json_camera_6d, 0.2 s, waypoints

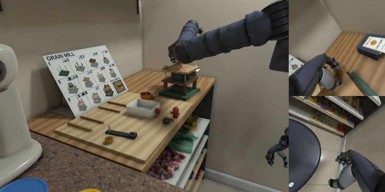R 791 405 1224, 25 97 6, -60 11 79, 60, tips 15 9 125, 21 84 126, 4 85 125, -12 85 122, -28 87 109. L 193 -206 1222, 2 93 35, 64 26 -72, 24, tips 14 -27 124, 24 -66 125, 6 -65 125, -10 -40 64, -22 -39 58. Camera 1308, -1 -94 -35
{"right": {"position": [0.791, 0.405, 1.224], "rotation": [-0.759, 0.238, -0.607, -0.600, 0.108, 0.793], "gripper": 0.060, "thumb": [0.015, 0.009, 0.125], "index": [0.021, 0.084, 0.126], "middle": [0.004, 0.085, 0.125], "ring": [-0.012, 0.085, 0.122], "little": [-0.028, 0.087, 0.109]}, "left": {"position": [0.193, -0.206, 1.222], "rotation": [0.766, -0.243, 0.596, 0.643, 0.260, -0.721], "gripper": 0.024, "thumb": [0.014, -0.027, 0.124], "index": [0.024, -0.066, 0.125], "middle": [0.006, -0.065, 0.125], "ring": [-0.010, -0.040, 0.064], "little": [-0.022, -0.039, 0.058]}}

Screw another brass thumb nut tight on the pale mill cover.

{"right": {"position": [0.791, 0.405, 1.224], "rotation": [-0.759, 0.237, -0.607, -0.600, 0.109, 0.793], "gripper": 0.060, "thumb": [0.015, 0.009, 0.125], "index": [0.021, 0.084, 0.126], "middle": [0.004, 0.084, 0.125], "ring": [-0.012, 0.085, 0.122], "little": [-0.027, 0.087, 0.109]}, "left": {"position": [0.193, -0.206, 1.224], "rotation": [0.581, -0.292, 0.760, 0.814, 0.188, -0.550], "gripper": 0.006, "thumb": [0.017, -0.045, 0.119], "index": [0.023, -0.059, 0.123], "middle": [0.006, -0.059, 0.122], "ring": [-0.010, -0.040, 0.063], "little": [-0.021, -0.040, 0.057]}}
